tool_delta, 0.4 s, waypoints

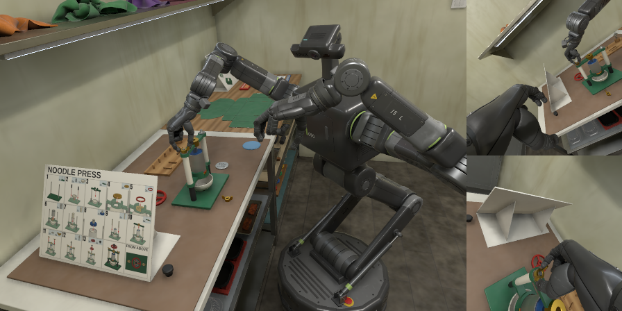R -223 488 984, 0 100 0, -96 0 -27, 12, tips 13 27 124, 16 65 125, 6 43 71, -10 40 63, -21 39 57. L 73 352 700, -29 95 7, 93 30 -24, 66, tips 15 -6 124, 24 -87 125, 7 -88 125, -10 -41 66, -21 -39 60. Base. Camera 736, -5 48 88, 99 10 0

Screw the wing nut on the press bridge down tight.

R499500499500501486511t502493500i499508500m500500502r500500502l500500502 L500500500500500500499t500500500i500500500m500500500r500500500l500500500 B500500500
